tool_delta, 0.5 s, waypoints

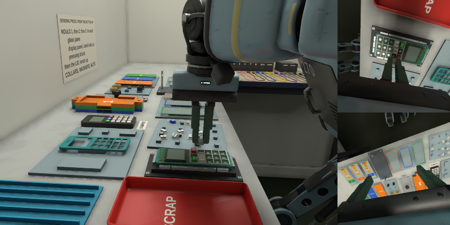R 131 -71 914, 0 100 0, -15 0 -99, 110. L 65 195 467, 0 100 0, -100 0 5, 9. Base. Camera 250, 1 31 95, 100 -2 0

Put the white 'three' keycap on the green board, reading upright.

R499500500 L505498512500500500499 B500500500
